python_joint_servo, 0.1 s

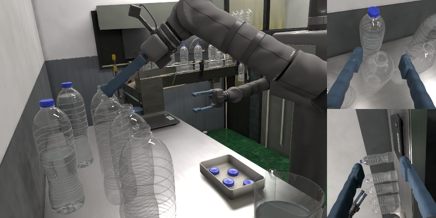R joints -59 35 26 137 -132 -8 -93, 375 -385 76, 99 16 0, 0 0 -100, 70. L joints 84 32 -52 77 -146 84 -6, 796 197 326, 77 -25 -59, -31 -95 0, 71. Camera 811 816 437, -20 -94 -29, -97 23 -8
right.servo_j([-1.032, 0.608, 0.460, 2.396, -2.307, -0.141, -1.629])
right.gripper.move(0.070)
left.servo_j([1.471, 0.562, -0.913, 1.337, -2.549, 1.469, -0.107])
left.gripper.move(0.071)

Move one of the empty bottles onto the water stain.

right.servo_j([-1.033, 0.608, 0.460, 2.396, -2.307, -0.143, -1.628])
left.servo_j([1.460, 0.516, -0.917, 1.263, -2.553, 1.416, -0.115])
